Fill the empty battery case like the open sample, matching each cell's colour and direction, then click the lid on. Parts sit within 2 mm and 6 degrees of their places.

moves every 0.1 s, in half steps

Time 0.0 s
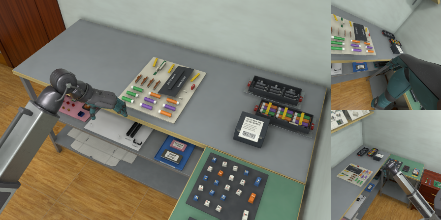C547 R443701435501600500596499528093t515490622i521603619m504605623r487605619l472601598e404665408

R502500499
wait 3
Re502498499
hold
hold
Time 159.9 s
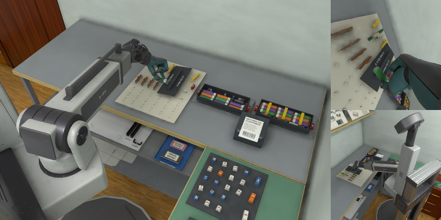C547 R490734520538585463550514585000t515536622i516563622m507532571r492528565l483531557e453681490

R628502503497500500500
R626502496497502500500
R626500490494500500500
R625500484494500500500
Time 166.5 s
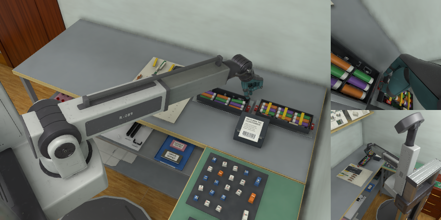C547 R590737494514596476559511580005t514530622i515565623m506535583r492531578l482532569e549682468

hold
R500502497496500502500
R495506493493498505500
R492510488486496509500
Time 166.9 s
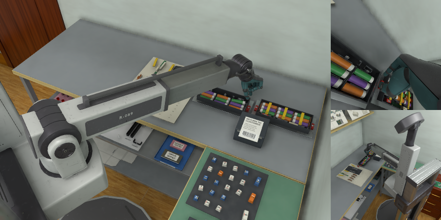C547 R589737493513596474558514580006t514530622i515565623m507536586r492532578l482532570e549682469

R491514481478492512500l500500501
R492518479477492514500
R495520482481494509500
R497522489486496506500
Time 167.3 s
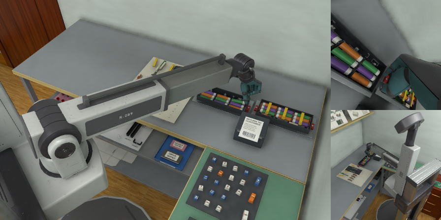C547 R587741489507592460553530579006t514530622i515565623m507536586r492532578l482532570e552683471

R497518497
R494514503
R493508505
R496506502
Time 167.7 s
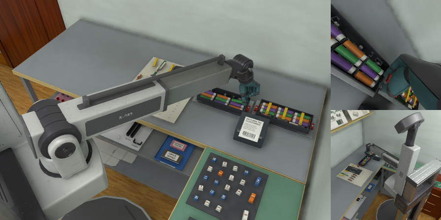C547 R586743489507590458552533579005t514530622i516564622m507536586r492532578l482532570e551685473

hold
R503502497i500502500
R508502497
R511496494i500503500
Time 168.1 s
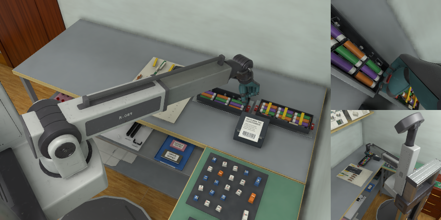C547 R586744489507590458552533579005t514530622i516563622m507536586r492532578l482532570e551685473

R512486492i499503500
R513478498504502498500i499504501
R510472507510504495500i499501500
R509474514517506491500i500499500
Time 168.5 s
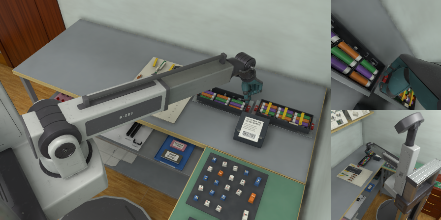C547 R588740489507592461553530579007t514530622i515567623m507536586r492532578l482532570e553682472

R509482519522506488500
R508492518521506486500
R508496512515506489500
R506498508511504494500
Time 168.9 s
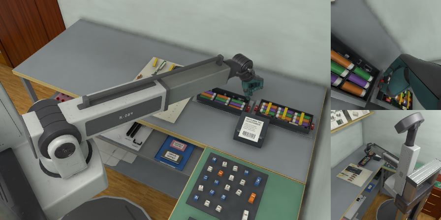C547 R590737493514595474559513580006t514530622i515566623m507536586r492532578l482532570e549682469

hold
hold
hold
R493510505t501504500
R484520512t501505500i501496500
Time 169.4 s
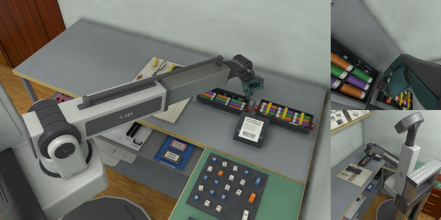C547 R590738494515596475559512580005t515531622i515566623m507536586r492532578l482532570e549683469

R475530518t500505500i501493499
R471536520t500504500i501493499
R478536512t500503500i500498500
R490528505t500501500i500499500
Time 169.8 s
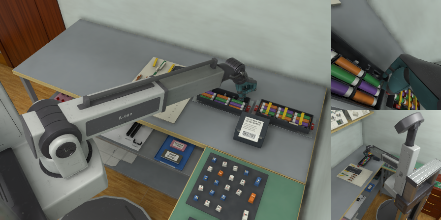C547 R585745498515596475559512580000t515536622i516559622m507536586r492532578l482532570e544688472

R499524501t501506497i501493498m500499499r500499498l500500499
R501520501t500501500i500499500m500500501r500500499l500501500
R503520500t502505499i501497499m499500500r500499499
R504518498t503511497i501493498m500499497r500499496l501500498
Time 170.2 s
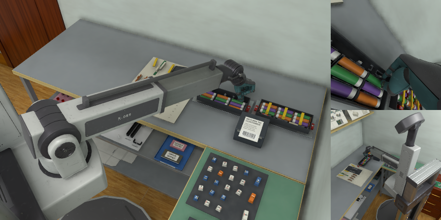C547 R584746498515596475559512580000t512537621i517556621m506536586r492531578l482532570e544690473

R504506498t504517494i502486495m500498496l502499496
R506492500501498499500t505519493i502486495m500498496r500499496
R506468500t503498502i499508502m500501502r499501503l500501502
R501446499t502497502r499501503l500500504
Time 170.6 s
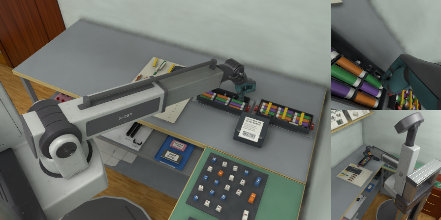C547 R585744498515596475559511580000t513540621i518551620m506536584r492530575l483532567e544688472

R500448497t502497501i499508502
R501462499i499503501r500500501l500500502
R501480499m500500501l500501501
hold
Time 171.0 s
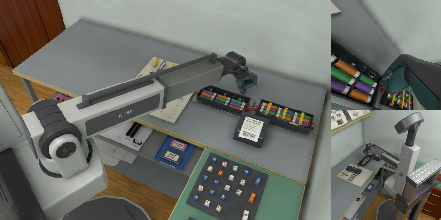C547 R585736498515596475559511580000t515537622i516558621m506536586r491531578l482532570e543681472

hold
hold
R491500510500496500500t500498500i500502500
R478498524500490500500
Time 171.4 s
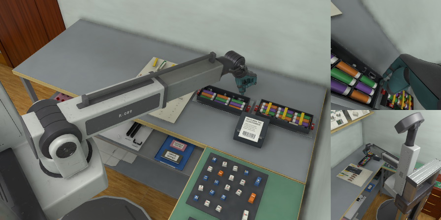C547 R584735499516596475558511581000t515537622i516558621m506536587r491531579l482532570e543681472

R461496540501480499500
R446494553503472500500
R427494568503462500500
R410494578503456500500
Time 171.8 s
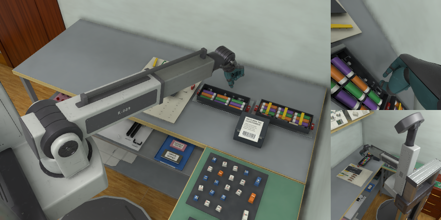C547 R570734512522596481537510592000t515535622i516560621m506536587r491531579l482532570e535680478

R400496580504454498500
R393498576504452501500
R390500570504452501500
R387500565504452501500
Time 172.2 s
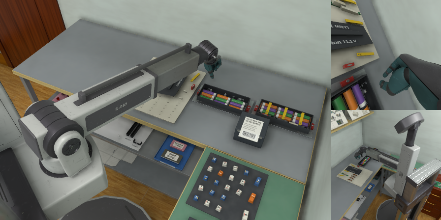C547 R548734528528596491504508600000t515535622i516560621m506536587r491531579l482532570e521680486

R384500559506452503500
R381500554506452503500
R379500547503452503500
R377500540503452503500
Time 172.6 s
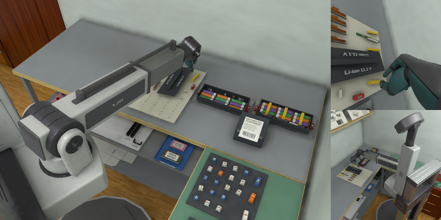C547 R523734539528596503470506595000t515535622i516560621m506536587r491531579l482532570e507680492

R376500533504450504500
R372500527504450504500
R371500520503450506500
R372502513503452506500
